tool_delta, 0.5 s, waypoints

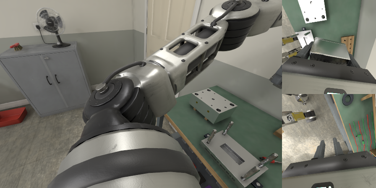R 338 222 -289, 0 100 0, 99 0 15, 27. L 475 180 316, -1 100 0, 100 1 4, 91. Base. Head 80 36. Camera 443, 0 59 80, 100 0 0

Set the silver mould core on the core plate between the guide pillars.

R499498499499500500500 L498498491500500500490 B549505615
